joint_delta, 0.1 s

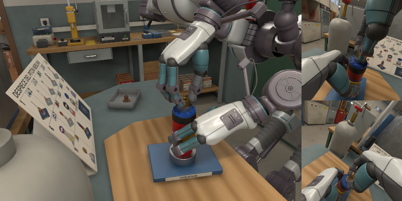R joints 146 15 -88 103 74 -93 90, 697 155 215, -2 0 -100, 100 -4 -2, 14, tips 20 37 154, 34 72 153, 8 71 153. L joints 77 60 -34 133 47 -65 97, 696 155 102, 25 -69 -68, -94 -35 1, 49, tips 25 -16 154, 34 -86 154, 8 -85 153. Torso joints 265. Camera 960 557 427, -37 -83 -41, -91 42 -4

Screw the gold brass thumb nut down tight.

R496497496491494505496486t503527492i499494498m500493497 L498497498490488502499485t499463493i499510497m500507497
